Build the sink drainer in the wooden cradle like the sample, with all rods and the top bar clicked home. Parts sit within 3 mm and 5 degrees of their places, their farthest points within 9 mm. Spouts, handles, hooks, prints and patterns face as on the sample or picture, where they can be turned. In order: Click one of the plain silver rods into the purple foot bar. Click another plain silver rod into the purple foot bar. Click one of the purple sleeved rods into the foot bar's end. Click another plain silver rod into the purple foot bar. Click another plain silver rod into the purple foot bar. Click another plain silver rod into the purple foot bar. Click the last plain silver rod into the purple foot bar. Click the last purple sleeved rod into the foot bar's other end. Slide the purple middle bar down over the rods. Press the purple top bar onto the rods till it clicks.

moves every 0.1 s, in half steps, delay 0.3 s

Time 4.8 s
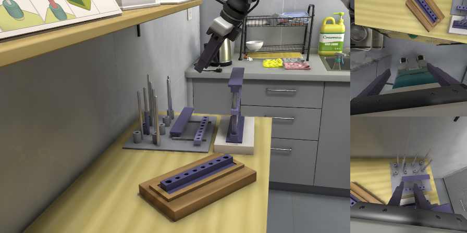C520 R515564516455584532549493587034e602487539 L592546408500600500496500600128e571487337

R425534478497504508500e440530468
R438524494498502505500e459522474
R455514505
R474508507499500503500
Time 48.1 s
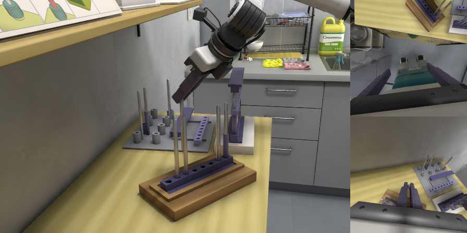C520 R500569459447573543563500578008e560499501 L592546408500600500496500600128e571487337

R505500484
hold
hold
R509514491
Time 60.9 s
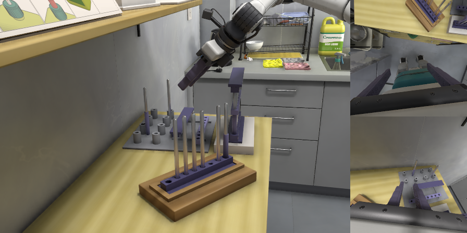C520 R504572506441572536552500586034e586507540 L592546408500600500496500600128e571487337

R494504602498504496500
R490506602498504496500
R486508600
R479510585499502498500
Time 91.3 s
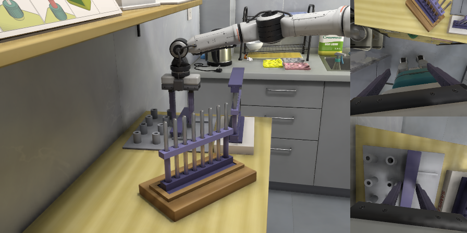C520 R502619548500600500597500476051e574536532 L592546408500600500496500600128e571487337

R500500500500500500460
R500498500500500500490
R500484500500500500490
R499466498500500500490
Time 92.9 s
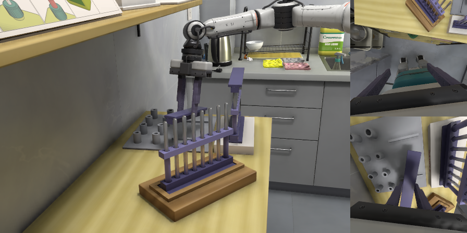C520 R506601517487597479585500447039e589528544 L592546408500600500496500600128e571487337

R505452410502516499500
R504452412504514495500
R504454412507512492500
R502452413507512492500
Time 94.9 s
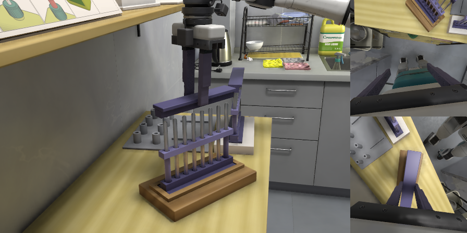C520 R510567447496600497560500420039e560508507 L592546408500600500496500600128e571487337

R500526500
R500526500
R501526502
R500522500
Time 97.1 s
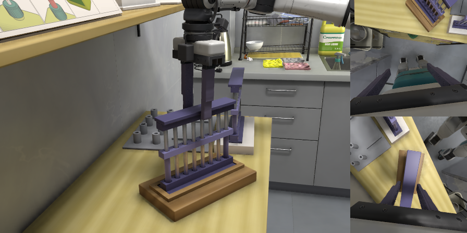C520 R510575447496600497560500420056e559512508 L592546408500600500496500600128e571487337

R530446509
R545468517
R542484516
R531492511500500500500
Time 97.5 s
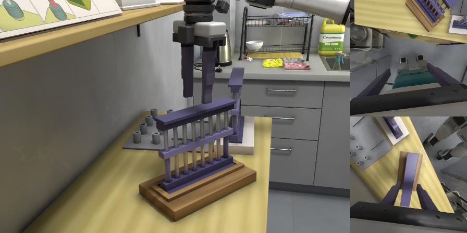C520 R511564448496600497560500420056e560507508 L592546408500600500496500600128e571487337

R516500505e508492512
hold
R500500500
hold
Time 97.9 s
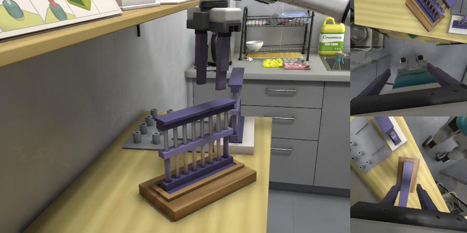C520 R519559451496600497560500420056e564505514 L592546408500600500496500600128e571487337

hold
hold
hold
hold
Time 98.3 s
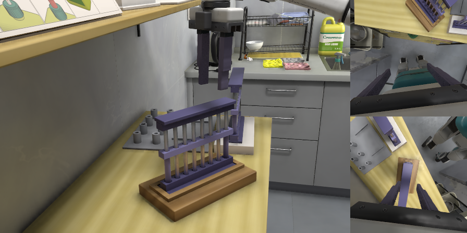C520 R520559451496600497560500420056e564504514 L592546408500600500496500600128e571487337

hold
hold
hold
hold
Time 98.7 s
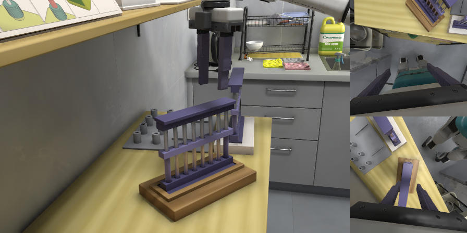C520 R520559451496600497560500420056e564504514 L592546408500600500496500600128e571487337

hold
hold
hold
hold
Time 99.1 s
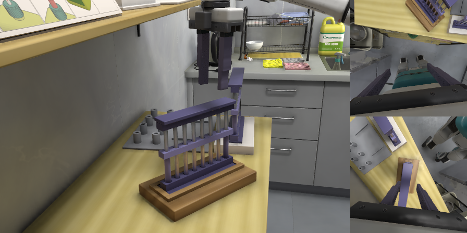C520 R520559451496600497560500420056e564504514 L592546408500600500496500600128e571487337

done
